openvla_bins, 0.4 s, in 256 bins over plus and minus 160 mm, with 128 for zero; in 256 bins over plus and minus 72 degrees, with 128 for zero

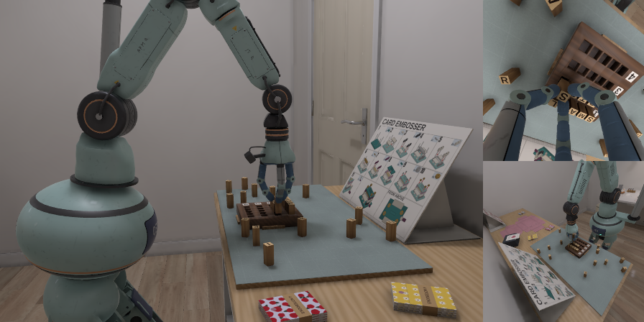R 95 92 1009, 3 98 18, -11 -18 98, 15, tips 0 -15 146, 14 8 147, -14 7 147. Base. Camera 364, -3 -98 -18

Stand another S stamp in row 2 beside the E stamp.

128 132 129 127 126 130 0 128 128 128 128 128 128 128 128 128 128 128 128
